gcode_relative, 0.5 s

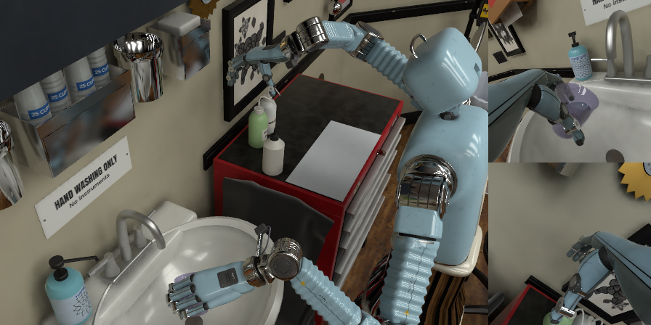R 598 -13 311, 0 0 -100, 100 0 0, 108, tips 16 23 126, 25 155 127, 7 155 127, -11 156 122, -28 156 103. L 449 521 74, 33 -17 -93, -66 -74 -10, 71, tips 16 -44 128, 25 -132 127, 6 -131 127, -11 -127 122, -28 -128 107. Camera 39 1053 988, 37 -69 -62, -87 -49 1

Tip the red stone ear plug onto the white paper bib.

T2 G91 G1 X0.7 Y-0.8 Z-5.1 A7.6 B6.5 C0.0 S56.0
